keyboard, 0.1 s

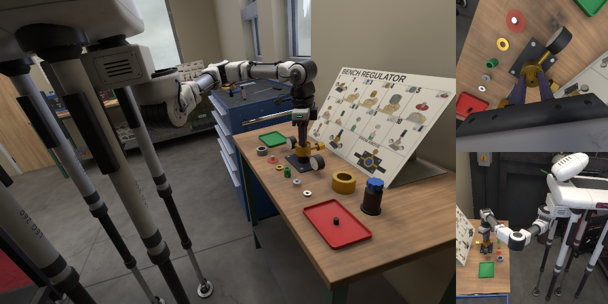R 204 341 668, 0 100 1, 44 0 90, 24. Base. Camera 1282, -8 46 89, 99 17 0

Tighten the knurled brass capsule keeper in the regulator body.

> d1 e11 j1 x24
